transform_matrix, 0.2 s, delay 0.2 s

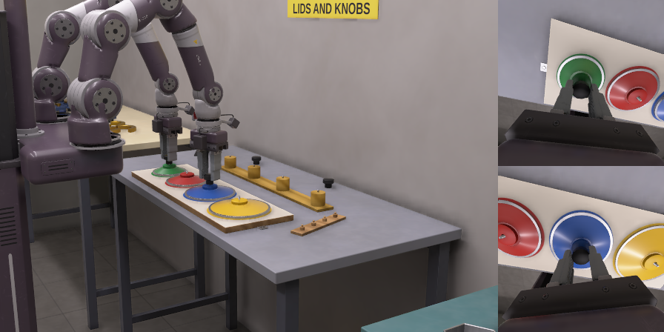R 377 -158 70, 0 0 -100, 34 -94 0, 31. L 387 119 70, 0 0 -100, 4 -100 0, 31. Base. Camera -442 -1678 512, 51 83 -24, 85 -53 -1
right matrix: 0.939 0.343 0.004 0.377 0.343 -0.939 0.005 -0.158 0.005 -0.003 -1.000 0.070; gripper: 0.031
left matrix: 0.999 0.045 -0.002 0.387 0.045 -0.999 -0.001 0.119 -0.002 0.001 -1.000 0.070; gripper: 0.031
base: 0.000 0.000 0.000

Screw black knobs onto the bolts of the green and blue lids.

right matrix: 0.798 0.603 -0.002 0.377 0.603 -0.798 -0.001 -0.159 -0.002 -0.001 -1.000 0.070; gripper: 0.046
left matrix: 0.940 0.342 0.005 0.387 0.342 -0.940 -0.002 0.119 0.004 0.003 -1.000 0.069; gripper: 0.046
